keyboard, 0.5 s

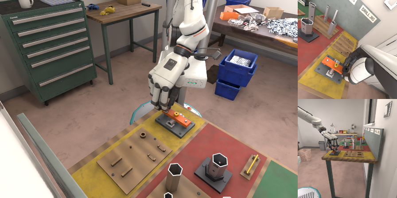R 85 485 548, 0 100 1, -70 1 -71, 23, tips 21 43 177, 34 88 179, 9 88 178, -14 57 94, -30 56 84. Base. Camera 556, 2 64 77, 100 -2 0

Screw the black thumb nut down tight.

> a1 s2 e38 j1 x20 thumb 4 33 -13 index -3 -16 -6 middle -1 -14 -7 ring 0 0 -6 little 1 2 -6
